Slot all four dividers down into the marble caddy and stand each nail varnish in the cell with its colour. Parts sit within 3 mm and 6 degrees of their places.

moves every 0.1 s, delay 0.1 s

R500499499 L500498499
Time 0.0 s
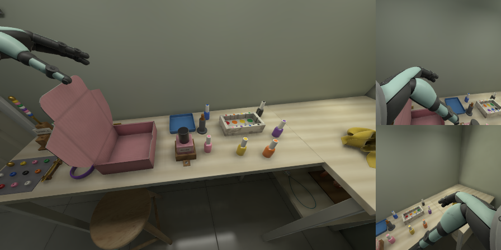C543 R566514263451567556577504563080t513490603i518589604m503590605e629525208 L447516309576559525525508404080t513510603i518411604m503411605e369538244 E508522

R500495498 L500494497
R500487496501500500500e500489495 L499486495501500500500e499483491
R500478494e500479491 L499477495e498469483
R500472494501500500500e499473488 L499471494501500500500e499460482
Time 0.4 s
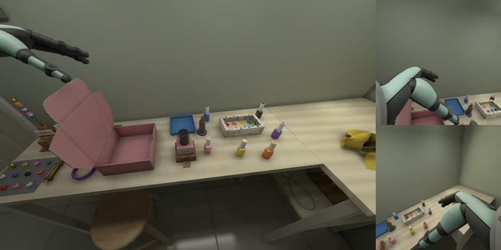C541 R566514265451566556577504563080t513490603i518589604m503590605e629525208 L447516311577559526525509404080t513510603i518411604m503411605e369536243 E508522

R500473497e499473488 L500474496e500461484
R500477501e499474489 L500477501e500461484
R501480502e499476489 L500480503e501462485
R501482502e499477490 L500483502e501464486
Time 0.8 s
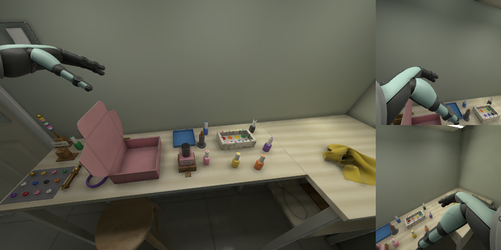C537 R567517272451566557577503563080t513490603i518589604m503590605e629529212 L448519319577559526525510404080t513510603i518411604m503411605e370536246 E508522

R501487502499500500500e501480492 L500488502499500500500e500466486
R500496501 L500496502e501478492
R500500501 L500501500e501493497
Le501500500
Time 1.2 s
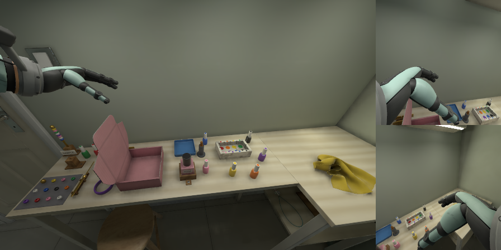C535 R568524279451567556577504563080t513490603i518589604m503590605e630531215 L449526326577559525525508403080t513510603i518411604m503411605e371532247 E508522

hold
hold
hold
B505495501
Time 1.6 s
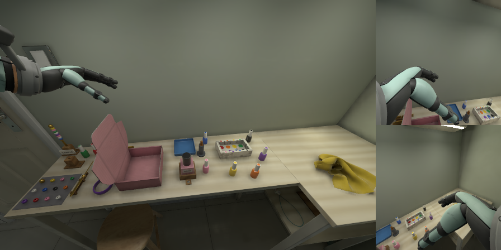C535 R568523279451567556577504563080t513490603i518589604m503590605e630530213 L449525325577559525525508403080t513510603i518411604m503411605e371532246 E508522

B515486504
B525476507
B533469508
B539463509
